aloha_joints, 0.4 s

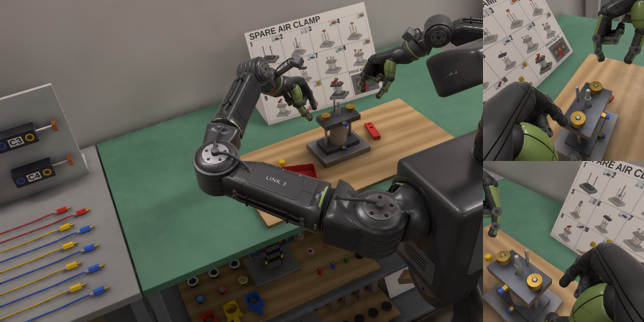R joints 102 51 -90 103 98 -50 43, 513 -95 186, -14 47 -87, 94 33 3, 21, tips 15 22 124, 15 72 125, 6 43 74, -10 40 66, -22 39 59. L joints 100 43 -88 86 121 -61 7, 514 91 188, -33 -36 -87, -75 66 1, 21, tips 15 -22 124, 15 -72 126, 7 -43 74, -10 -41 66, -22 -40 59. Torso joints 364. Base. Camera -442 588 910, 75 -22 -63, -38 -92 -12
[1.740, 0.756, -1.534, 1.494, 2.119, -1.064, 0.129, 0.22, 0.015, -0.022, 0.124, 0.015, -0.072, 0.126, 0.007, -0.043, 0.074, -0.010, -0.041, 0.066, -0.022, -0.040, 0.059, 1.776, 0.888, -1.570, 1.798, 1.711, -0.868, 0.759, 0.22, 0.015, 0.022, 0.124, 0.015, 0.072, 0.125, 0.006, 0.043, 0.074, -0.010, 0.040, 0.066, -0.022, 0.039, 0.059, 0.364, 0.000, 0.000, 0.000]

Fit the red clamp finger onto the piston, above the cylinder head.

[1.797, 0.874, -1.575, 1.648, 1.976, -1.027, 0.256, 0.22, 0.015, -0.022, 0.124, 0.015, -0.072, 0.126, 0.007, -0.043, 0.074, -0.010, -0.041, 0.066, -0.021, -0.040, 0.059, 1.688, 0.848, -1.448, 1.575, 2.023, -1.097, 0.117, 0.22, 0.015, 0.022, 0.124, 0.016, 0.072, 0.125, 0.006, 0.044, 0.074, -0.010, 0.040, 0.066, -0.022, 0.039, 0.059, 0.364, 0.000, 0.000, 0.000]
